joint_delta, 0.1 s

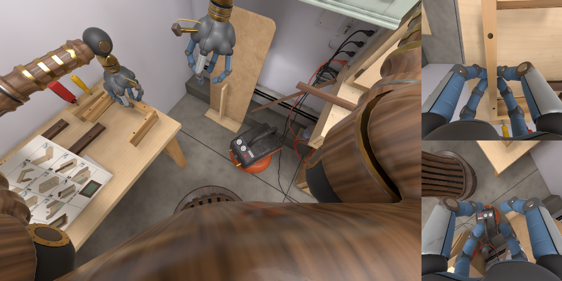R joints 53 109 -86 125 -66 70 -70, 538 -117 329, -2 23 -97, 76 -63 -16, 55, tips 0 -37 179, 38 0 179, 0 38 179, -38 0 179. L joints 46 80 -93 101 80 -94 55, 675 227 122, -6 6 -100, -100 1 6, 20, tips 0 21 178, 19 -4 176, 3 -18 177, -19 4 177. Torso joints 322. Base. Camera 96 -15 744, 40 -11 -91, -26 -97 0

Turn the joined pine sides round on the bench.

Rt500500500i501500500m500500500r500500500 L502497508481503495569485t502482490i482517489m484521487r520483487 B500500500
